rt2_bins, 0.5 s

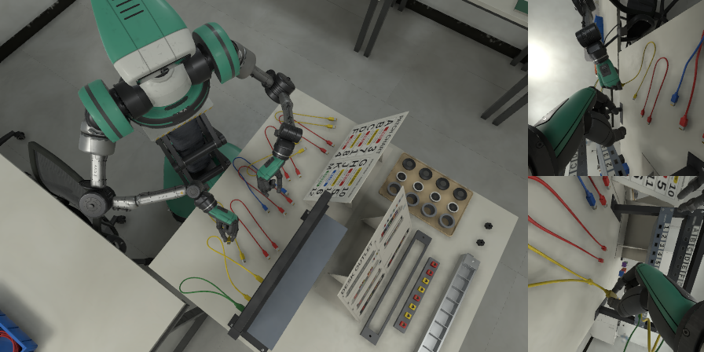R 547 -98 102, 67 -44 -59, 55 84 0, 1, tips 16 36 124, 16 59 125, 7 45 63, -10 43 56, -22 42 51. L 516 114 198, 66 -17 -73, 26 97 1, 16, tips 15 -25 124, 15 -68 125, 7 -43 74, -10 -41 66, -21 -39 60. Base. Camera 805 -116 1310, -30 20 -93, 57 82 0

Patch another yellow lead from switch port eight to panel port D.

0 129 128 124 128 128 128 254 127 128 128 127 129 129 128 128 128 128 128 128 128 128 128 128 128 128 128 128 128 213 128 128 128 128 128 128 128 128 128 128 128 128 128 128 128 128 128 128
